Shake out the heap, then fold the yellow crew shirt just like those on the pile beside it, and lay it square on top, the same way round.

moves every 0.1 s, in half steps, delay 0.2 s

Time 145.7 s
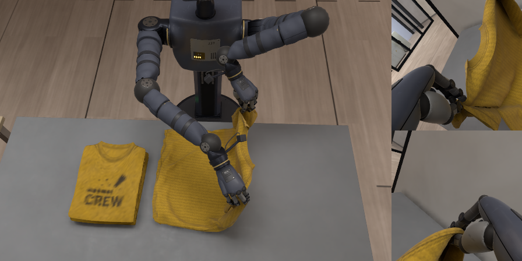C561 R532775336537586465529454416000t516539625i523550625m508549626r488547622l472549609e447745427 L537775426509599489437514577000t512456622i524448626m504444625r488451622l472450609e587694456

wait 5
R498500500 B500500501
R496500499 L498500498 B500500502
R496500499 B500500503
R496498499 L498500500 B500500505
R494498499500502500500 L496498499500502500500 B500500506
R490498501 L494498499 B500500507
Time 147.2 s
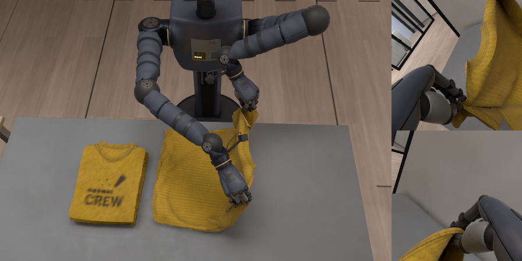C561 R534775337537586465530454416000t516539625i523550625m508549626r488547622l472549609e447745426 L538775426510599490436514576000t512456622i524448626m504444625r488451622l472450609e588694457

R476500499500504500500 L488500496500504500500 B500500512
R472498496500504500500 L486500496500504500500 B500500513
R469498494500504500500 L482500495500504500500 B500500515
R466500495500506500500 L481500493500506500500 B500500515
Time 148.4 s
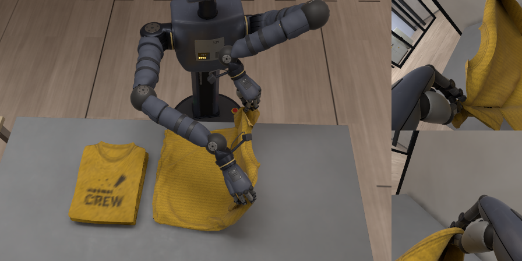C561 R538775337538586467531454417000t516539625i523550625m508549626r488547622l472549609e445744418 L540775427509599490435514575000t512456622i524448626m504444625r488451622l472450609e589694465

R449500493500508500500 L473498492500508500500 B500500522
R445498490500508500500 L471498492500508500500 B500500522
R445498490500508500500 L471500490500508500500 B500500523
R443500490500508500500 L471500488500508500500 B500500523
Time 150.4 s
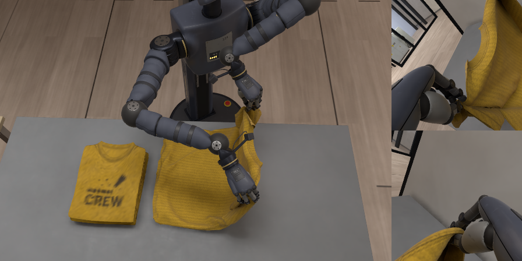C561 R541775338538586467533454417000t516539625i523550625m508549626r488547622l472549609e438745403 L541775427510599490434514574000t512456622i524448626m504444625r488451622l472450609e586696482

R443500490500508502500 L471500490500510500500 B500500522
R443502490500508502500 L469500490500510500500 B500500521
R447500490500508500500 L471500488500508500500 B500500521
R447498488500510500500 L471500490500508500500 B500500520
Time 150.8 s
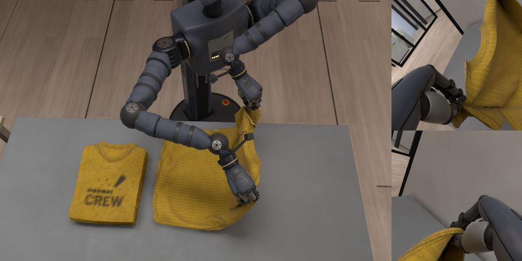C561 R540775338538586467532454417000t516539625i523550625m508549626r488547622l472549609e438745402 L541775428510599490434514574000t512456622i524448626m504444625r488451622l472450609e585697485

R447500490500508500500 L473500490500508500500 B500500519
R449498491500508500500 L475498490500508500500e483498494 B500500518
R451498491500508500500 L473498490500508500500 B500500518
R455500492500506500500 L475498492498508500500 B500500517
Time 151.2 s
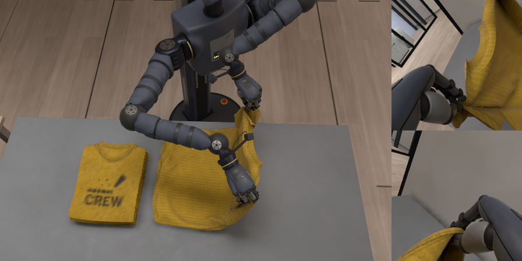C561 R540775338538586467532454417000t516539625i523550625m508549626r488547622l472549609e437746400 L541775427510599490434514574000t512456622i524448626m504444625r488451622l472450609e583698488

R457500492500506500500 L477500493500508502500 B500500516
R456500494500508500500 L479500493500506502500 B500500515
R459498492500508502500 L481500491500506500500 B500500514
R462498495 L481500493500506500500 B500500513
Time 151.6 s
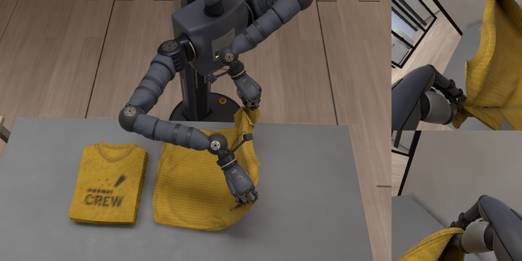C561 R539775337538586467532454417000t516539625i523550625m508549626r488547622l472549609e436747400 L540775427510599490435514575000t512456622i524448626m504444625r488451622l472450609e582698490

R464500495502504500500 L481500493500506500500 B500500512
R467500493500506500500 L481498493 B500500511
R471498494500506500500 L485498494500504500500 B500500510
R472500496500504500500 L486500496500506500500 B500500509
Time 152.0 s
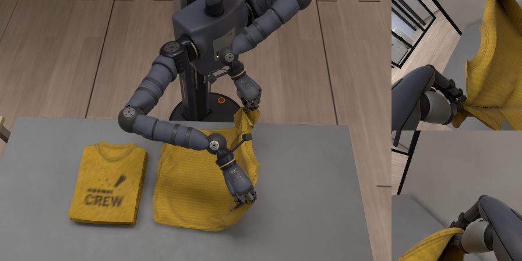C561 R538775337538587467532454417000t516539625i523550625m508549626r488547622l472549609e435748400 L540775427510599490435514575000t512456622i524448626m504444625r488451622l472450609e581699492

R474498496500504500500 L486500496 B500500507
R476498497500504500500 L488500496498504500500 B500500506
R480500497 L490500497 B500500505
R484500498500502500500 L492500499500502500500 B500500505
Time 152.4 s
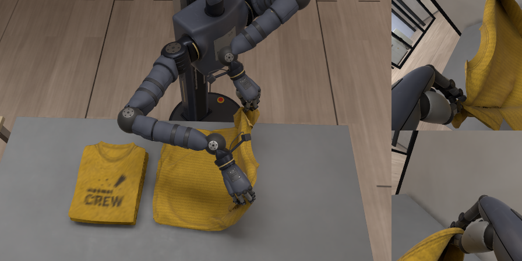C561 R537775337537586466531454417000t516539625i523550625m508549626r488547622l472549609e434749400 L539775427510599490435514575000t512456622i524448626m504444625r488451622l472450609e580699492

R488500498 L494500499
R490500499500502500500 L494500499500502500500 B500500502
R490500499 L494498499
R492500499 L496498499
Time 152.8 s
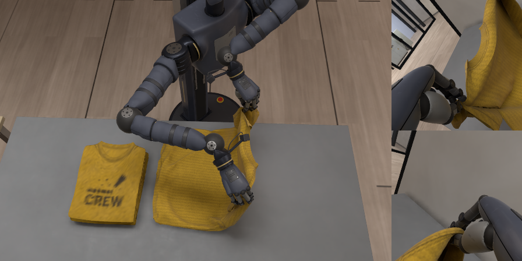C561 R536775337537586466530454417000t516539625i523550625m508549626r488547622l472549609e433749400 L539775427510599489436514575000t512456622i524448626m504444625r488451622l472450609e580699493

R494498499500502500500 L496500499500502500500
hold
L500500500
hold
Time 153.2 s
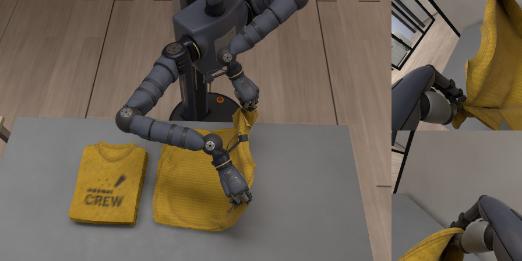C561 R534775336537586466529454416000t516539625i523550625m508549626r488547622l472549609e433750401 L538775426510599489437515576000t512456622i524448626m504444625r488451622l472450609e579700493

hold
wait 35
R502500500
R508506501500498500500 L508506501500498500500e509508495
R516514500500496502500 L516514500500496500500e518518490
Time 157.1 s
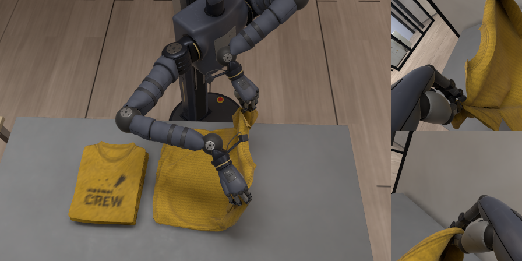C561 R534775336537586466529454416000t516539625i523550625m508549626r488547622l472549609e432750401 L537775426510599489437514576000t512456622i524448626m504444625r488451622l472450609e579700492

R526522500500496502500 L526522500500494500500e528530488
R536530499500494502500 L536530499500492500500e536540485
R543536498499492504500 L545536498500490500500e545552482
R549540499501492504500 L549542499500488500500e551564481
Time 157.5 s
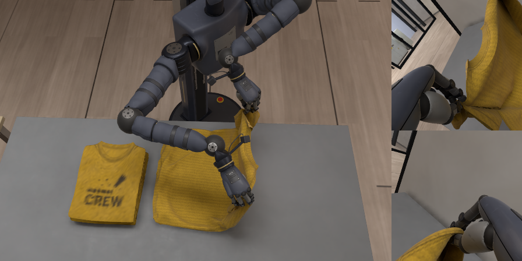C561 R537778336537587466531454417000t516539625i523550625m508549626r488547622l472549609e435750399 L541778426510599490435514574000t512456622i524448626m504444625r488451622l472450609e583704491

R551544497501490504500 L549544499500488500500e551572483
R551544497499490504500 L549544499500488500500e548576487
R549544499499492504500 L551544499500488498500e546576492
R549542499499492504500 L549544499500488498500e539572495
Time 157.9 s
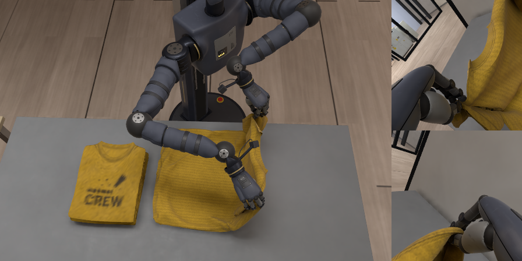C561 R548787336537588469538456419000t516539625i523550625m508549626r488547622l472549609e443751395 L551787426511599491429514569000t511456622i524448626m504444625r488451622l472450609e594717487

R549544499499490504500 L549546499500488500500e534556503
R549546499499490504500 L551546499500488500500e527536508
R549546499499492504500 L551546499498486500500e519526507
R551546499500492502500 L549546499498486500500
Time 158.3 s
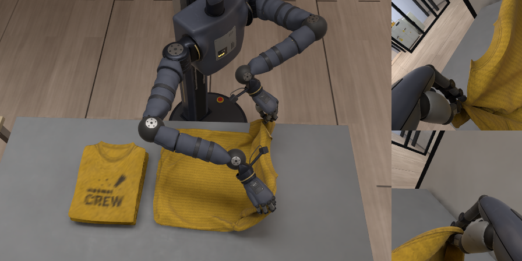C561 R559797335536589472545457422000t516539625i523550625m508549626r488547622l472549609e454753392 L562797425512599492423514562000t511456622i524448626m504444625r488451622l472450609e603732486

R551546497500490502500 L549548499500488500500
R549546497499490504500 L548546501500488500500
R549544497499492504500 L550546501500488500500
R549542499499492504500 L549544499500488500500
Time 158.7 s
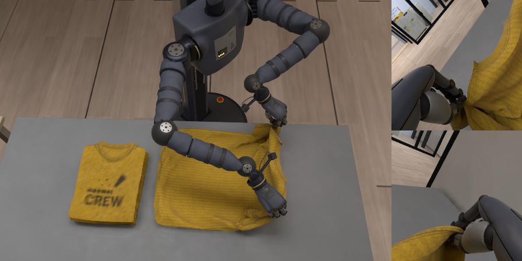C561 R570807335535590474552458425000t516539625i523550625m508549626r488547622l472549609e465757391 L573807425512599493417514554000t511456622i524448626m504444625r488451622l472450609e608738488

R549544499497492504500 L549544499500488500500e513522508
R549542497497492504500 L548544501500488498500e511518508
R547542497499492504500 L546542501500488500500
R547540497499494504500 L547540499500488500500
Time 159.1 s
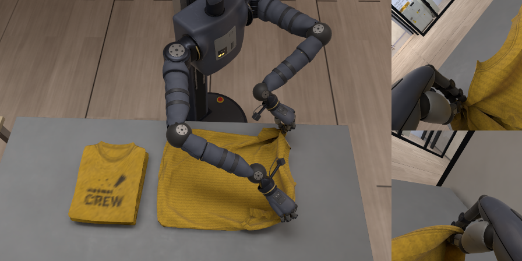C561 R581817334534591476558460429000t516539625i523550625m508549626r488547622l472549609e478761391 L584818425513599494412514546000t511456622i524448626m504444625r488451622l472450609e611744490

R547540499497494504500 L547540499498488500500
R547540499499494504500 L544540500498488500500
R541536498499494504500 L540534500500488500500
R535528497498494502500 L536530501500490500500
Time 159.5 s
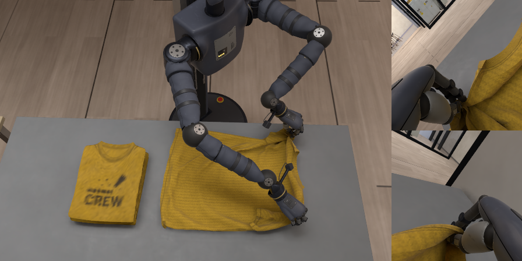C561 R591827333532592477563461433000t515539625i523550625m508549626r488547622l472549609e492766394 L595827424513599495408514537000t511455622i524448626m504444625r488451622l472450609e614750492

R524522499 L526522500500494498500
R518512499500498502500 L516514500500496498500
L508506499
R504498499498500500500 L504502501e498496498
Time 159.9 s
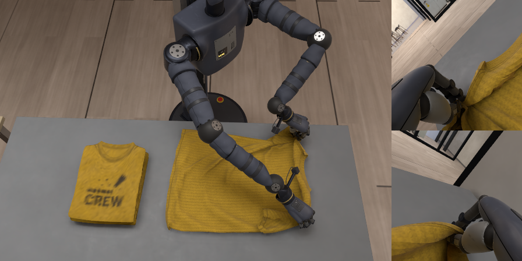C561 R599834333532592478566462436000t515539625i523550625m508549626r488547622l472549609e505768398 L603834424514599496406514531000t511455622i524448626m504444625r488451622l472450609e615755493

hold
hold
hold
hold
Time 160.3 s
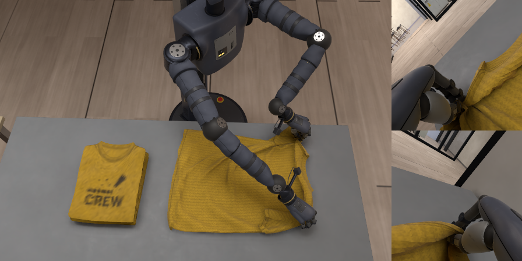C561 R600835333531592478567462436000t516539625i523550625m508549626r488547622l472549609e508768400 L604835424515599496406515530000t511455622i524448626m504444625r488451622l472450609e615755493

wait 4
Ri496481491
R502500500t502524489i498491496m497495496r499507501l499506501 L502500500t506485493i497509496m500502498r499494501l499494501
R504500501t500500498i499509501m496512500r499518501l498516502 L504500501t504508500i499491500m500490500r500487501l498486501
R508498501t500481500i499522501m499525501r499526500l500528500e504508503 L506500501t504526503i498478500m500487500r499477500l500474500
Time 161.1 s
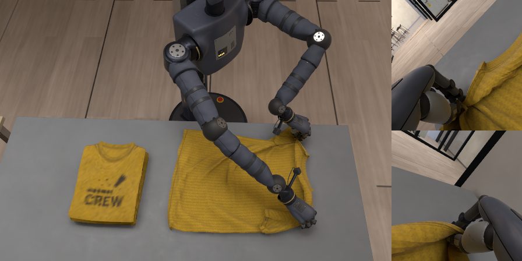C561 R600835333531593478567462436000t515539625i522550625m508549626r488547622l472549609e508768400 L604835424514599496406515530000t511455622i524448626m504444625r488451622l472450609e615755493

R508498499t500475500i499525500m498526500r500523499e503512505 L508500499t504530503i498477500m500482501r500475500
R506500499t500477500i499520499m499517499r501514499l502514498 L506500499t502525501i498480499m500486500r500484499
Rt500490500r501507499l501506499 L504498501t500509499i499492499m500492500l501494499
R502500500i499503499 L502500502t500501500i500498500
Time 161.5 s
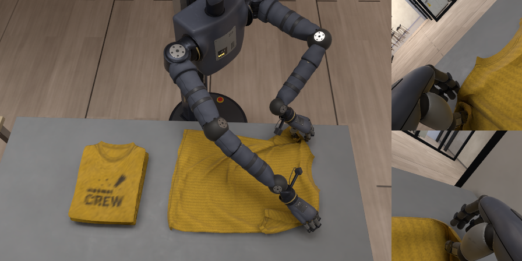C561 R602835333531593478567462436036t515522625i522572626m505574626r487573622l471576610e509770401 L605835424514599496406515530037t515479625i521427626m504428625r487426622l472425610e615755493

L502500500
Rt500501500 Ll500499500
hold
hold
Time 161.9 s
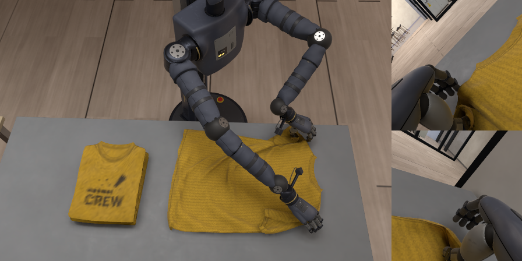C561 R602835333531592478567462436046t515516625i521577625m504577625r487577621l472579609e510770401 L606835424515599496406515530046t515484625i521423626m504423625r487423621l472421609e616755493

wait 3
R504488501 L504488501
R506472501 L508474501
R506454501 L514458504
R506444501 L517446506500500502500e514462518
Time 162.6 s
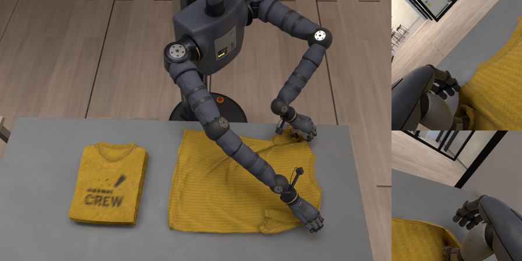C561 R603833333531593478567462436046t515517625i521577625m504577625r487578621l472579609e510769401 L606833424515599496406515530045t515483625i521423626m504423625r487423621l472421609e616754494

R506440501 L519444507500506502500e517456525
R502442502 L521446507502512502500
R497446508501502504500 L521448511502520502500
R494448513501502506500 L523450511502526502500
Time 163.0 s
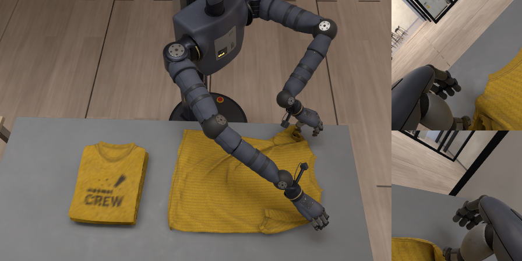C561 R604821333531592478567462436046t515517625i521577625m504577625r487578621l472579609e509762399 L610822425514599496407514533045t515483625i521423626m504423625r487423621l472421609e619747498

R489448523501502506500 L524452514502528502500
R486448530501502506500 L524454516501528504500
R481450536501502506500 L524456518501528504500e524470560
R478454541501502506500 L524458518502528502500e520470559
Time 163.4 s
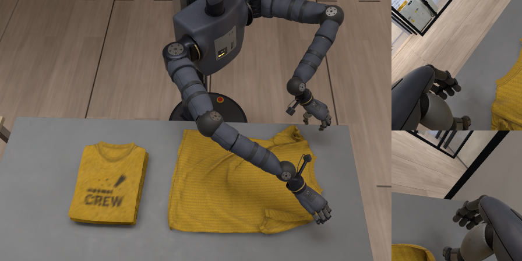C561 R602809336527594478567465435046t515517625i521577625m504577625r487578621l472579609e504753397 L615811428511599495415512551045t515483625i521423626m504423625r487423621l472421609e625740508

R479464535501502504500 L518468515502522502500
R484478524501500504500 L513480510500514502500
R492490511 L507492505500508502500
hold
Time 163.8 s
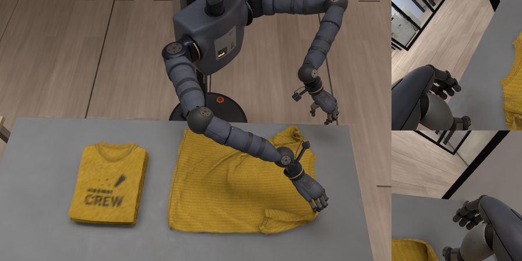C561 R597800344523595478567468433046t515517625i521577625m504577625r487578621l472579609e496743395 L620803431508600494425510566045t515483625i521423626m504423625r487423621l472421609e629734520

hold
hold
R490498511 L500498500
R479498523502500502500
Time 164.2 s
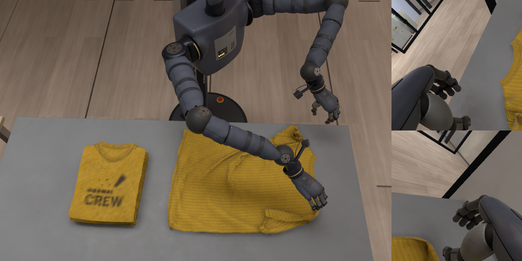C561 R597800345522595479568469434046t515517625i521577625m504577625r487578621l472579609e495742394 L620802431507600494427509567045t515483625i521423626m504423625r487423621l472421609e630734523

R463498535503500505500
R453498548505500505500
R441496558507500505500e442478494
R434496565507500507500e438474497
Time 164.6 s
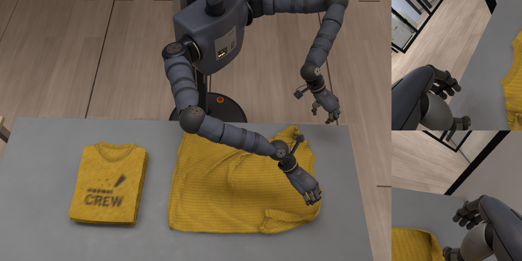C561 R591800351520596480569472433046t515517625i521577625m504577625r487578621l472579609e489740393 L620802431507600494427509567045t515483625i521423626m504423625r487423621l472421609e630734523

R432498567507500509500
R434498569509500509500
R432498567509500509500
R432498567509500507500
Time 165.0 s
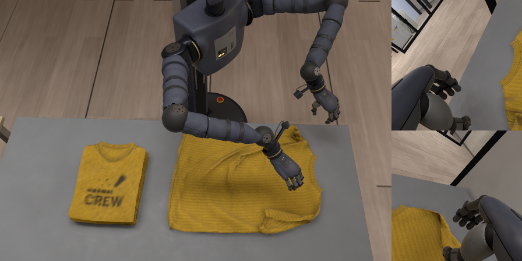C561 R577799365516598485570478432046t515517625i521577625m504577625r487578621l472579609e476735393 L620802431507600494427509567045t515483625i521423626m504423625r487423621l472421609e630734523

R432498569509500507500
R432496569509500509500e448490509
R432498569509500509500e450488511
R434498567507500509500
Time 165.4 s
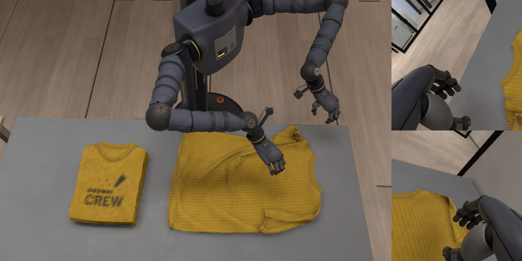C561 R561798381511599490570485430046t515517625i521577625m504577625r487578621l472579609e462734393 L620802431507600494427509567045t515483625i521423626m504423625r487423621l472421609e630734523

R434498567507500509500
R432498567509498509500
R439498562509498507500
R448498553507500507500
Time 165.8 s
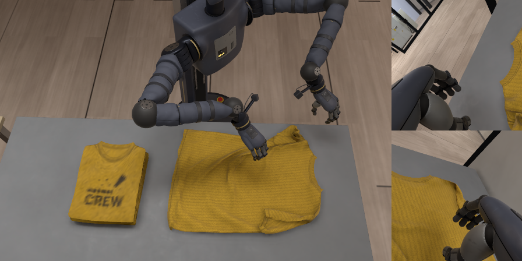C561 R546798396505600495571493430046t515517625i521577625m504577625r487578621l472579609e451733396 L620802431507600494427509567045t515483625i521423626m504423625r487423621l472421609e630734523

R462498539505500507500e475500509
R474500527e483496508
R486500514 L500500500
hold
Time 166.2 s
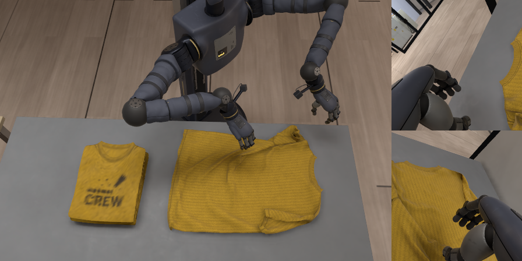C561 R536797406501600499571499430046t515517625i521577625m504577625r487578621l472579609e442735398 L620802431507600494427509567045t515483625i521423626m504423625r487423621l472421609e630734523

hold
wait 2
L502500502 B500500499
R498500500 L503500505 B500500498
R496500499 B500500496
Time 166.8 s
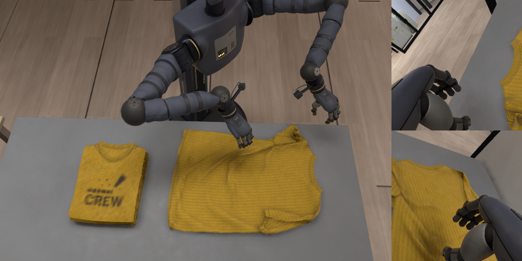C561 R535797408500600500571499430046t515517625i521577625m504577625r487578621l472579609e441734399 L620802431507600494427509567045t515483625i521423626m504423625r487423621l472421609e630734523

R496500499502502500500 L502500502500498500500 B500500495
R494500499 L503500505 B500500494
R494500497 L505500507500498500500 B500500493
L507500509 B500500492
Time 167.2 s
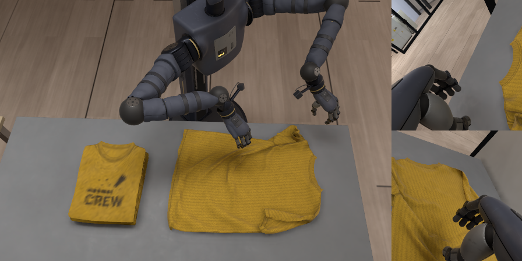C561 R533797407500600500570500429046t515517625i521577625m504577625r487578621l472579609e439735400 L620802431507600494427509567045t515483625i521423626m504423625r487423621l472421609e631734522

R496500499498502500500 L508500511500498500500 B500500491
R496500499 L510500514500496500500 B500500490
R496500499 L512498516500496500500 B500500488
R496498499 L512498518500496500500 B500500487
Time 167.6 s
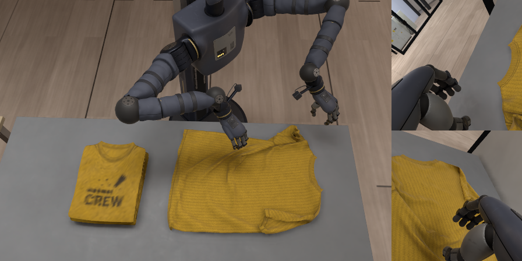C561 R529797406500600500568500427046t515517625i521577625m504577625r487578621l472579609e435735402 L619802430507600494427509568045t515483625i521423626m504423625r487423621l472421609e631734521

R494498499 L514500518500496500500 B500500487
R496500499500502500500 L515500520500494500500 B500500486
R498500500 L517500523500494500500e503494519 B500500485
R496500501 L519500523500494498500 B500500484
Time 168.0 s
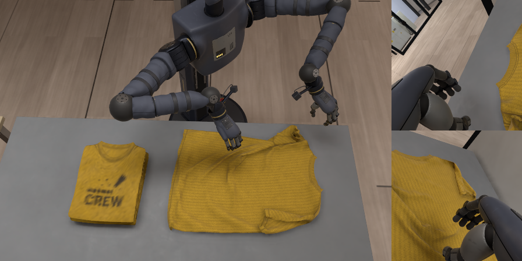C561 R524797405500600500565499424046t515517625i521577625m504577625r487578621l472579609e429736405 L619802429507600494428509569045t515483625i521423626m504423625r487423621l472421609e632735520

L519500525502494500500 B500500483
R496500499 L520500527502494500500 B500500482
R496500499500502500500 L520500527500494500500 B500500481
L522500527500494500500 B500500480
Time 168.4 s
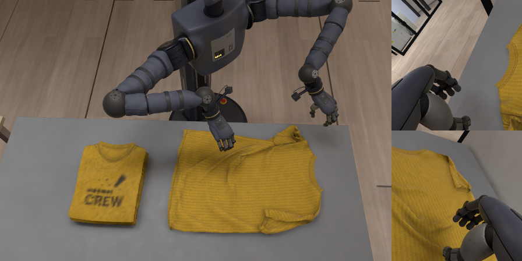C561 R517797404500600500560500420046t515517625i521577625m504577625r487578621l472579609e423737409 L618802429507600494428509569045t515483625i521423626m504423625r487423621l472421609e633734518

R498500500 L524500530500492500500 B500500480
L526500532500492500500 B500500480
R498500500 L525500534500492500500e509498534 B500500479
L525500534500492500500e507494533 B500500478
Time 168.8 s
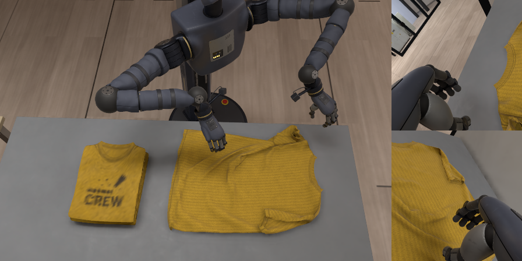C561 R509797403500600500555499416046t515517625i521577625m504577625r487578621l472579609e415737414 L617802428507600494429509569045t515483625i521423626m504423625r487423621l472421609e635735516

R496500501 L527500534500492500500e509502536 B500500477
L527500536500492500500 B500500477
R498498500500502500500 L529498536500490500500 B500500477
L529500536500490500500 B500500477
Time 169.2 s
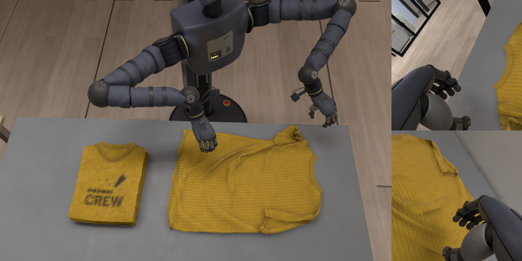C561 R501797403500600500549500413046t515517625i521577625m504577625r487578621l472579609e408737421 L617802427507600494429509570045t515483625i521423626m504423625r487423621l472421609e637735515

R500500500 L531500537502492500500 B500500476
R498500500 L529500538502492500500 B500500476
L529500538500490500500 B500500476
L531500539500490498500e508504542 B500500475
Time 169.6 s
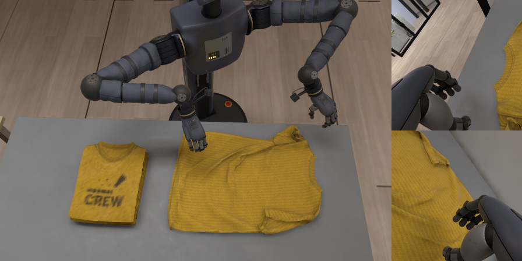C561 R492797403500600500542500409046t515517625i521577625m504577625r487578621l472579609e400737428 L617802427507600494429509570045t515483625i521423626m504423625r487423621l472421609e639737514

L533500539500490498500e510504546 B500500475
L531500539500490500500e508508544 B500500475
L533500541500490500500 B500500476
L533500541500490500500 B500500476
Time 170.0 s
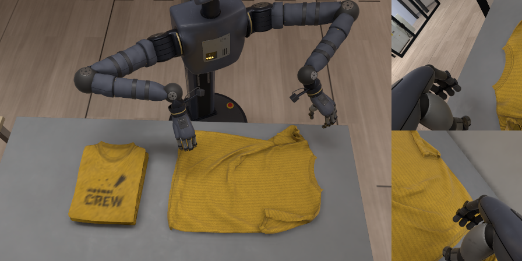C561 R482797404500600500535500406046t515517625i521577625m504577625r487578621l472579609e393737436 L617802427507600494429510570045t515483625i521423626m504423625r487423621l472421609e640739513

L531500541502490500500 B500500476
L531500539502490500500 B500500476
L531500539500490500500 B500500476
L531500539500490500500 B500500476
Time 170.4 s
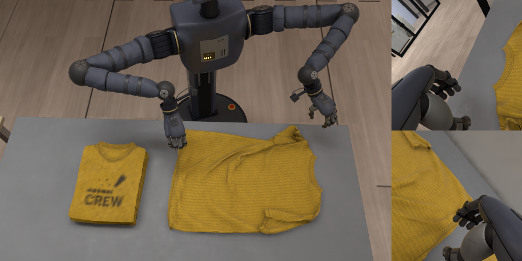C561 R473797406500600500527500404046t515517625i521577625m504577625r487578621l472579609e387737444 L617802427507600494429509570045t515483625i521423626m504423625r487423621l472421609e642742513

L531500539500492500500 B500500477
R502500500 L531500539500492500500 B500500478
L531500539500490500500 B500500478
R502500500 L529500536500490500500 B500500478
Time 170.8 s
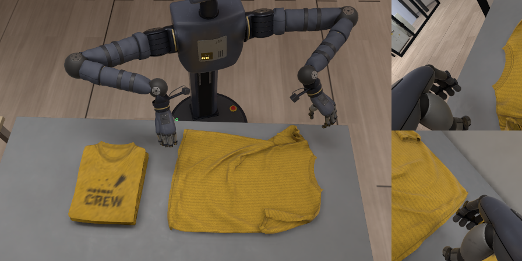C561 R464797409500600500520500402046t515517625i521577625m504577625r487578621l472579609e381737453 L617802427507600494429509570045t515483625i521423626m504423625r487423621l472421609e642747514

L527500534500492500500 B500500479
R502500498500498500500 L527500534500492498500 B500500480
L527500534502490500500 B500500480
L525500534502492500500 B500500481
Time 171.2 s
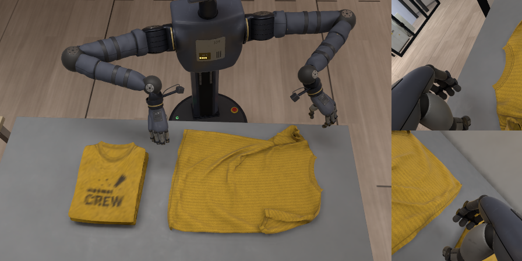C561 R457797411500600500514500401046t515517625i521577625m504577625r487578621l472579609e377737461 L617802427507600493429509570045t515483625i521423626m504423625r487423621l472421609e642752515

R502500500 L526500532500492500500 B500500482
R504500501 L526500532500492500500 B500500483
R504500499 L524500530500494500500 B500500483
L522500527500494500500e495524538 B500500484
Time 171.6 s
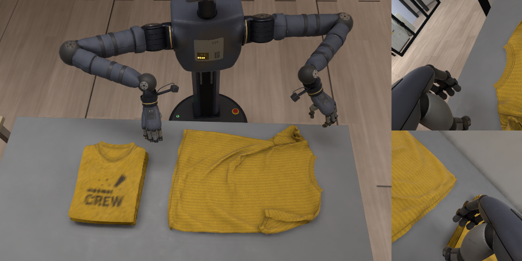C561 R451797414500600500509500400046t515517625i521577625m504577625r487578621l472579609e374737468 L617802428507600494429509569045t515483625i521423626m504423625r487423621l472421609e641757516

R502500498500498500500 L520500527500492500500e494526531 B500500485
R504498499 L520500527500492500500e492524529 B500500486
L519500525500494500500 B500500487
R502500498 L519500523500496500500 B500500488
